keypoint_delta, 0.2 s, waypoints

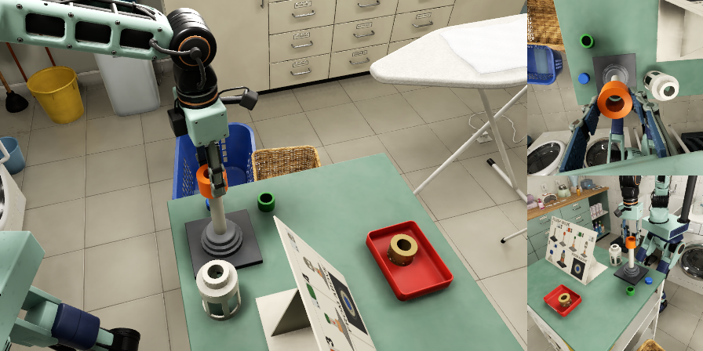R -113 575 543, 0 100 1, 43 1 -90, 54. Camera 1652, -2 73 69, 100 2 0

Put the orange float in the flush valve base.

R500506500505500489495500511
